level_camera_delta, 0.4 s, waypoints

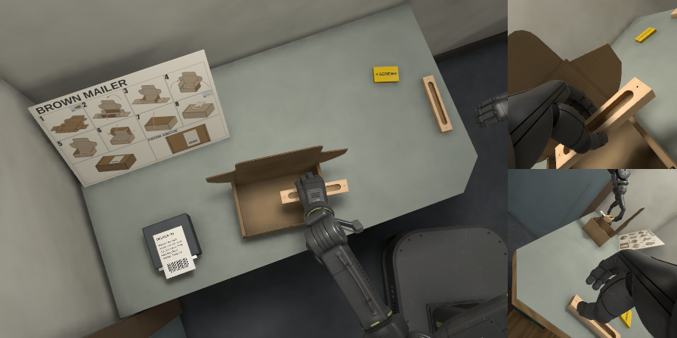R 607 1219 355, -19 98 -6, -92 -20 -35, 27, tips 13 20 104, 17 59 105, 4 59 105, -10 59 102, -23 61 92. L 154 1193 170, 1 99 12, 15 12 -98, 26, tips 13 -20 104, 18 -59 105, 3 -59 105, -11 -58 102, -23 -56 92. Base. Camera 2092, 1 98 19, 100 -1 0

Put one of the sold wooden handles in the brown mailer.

R500500500t500500500i500500499m500500500l501501500 L423538502490492501485t501479494i500512497m500505499r500504499l500500500 B500500500
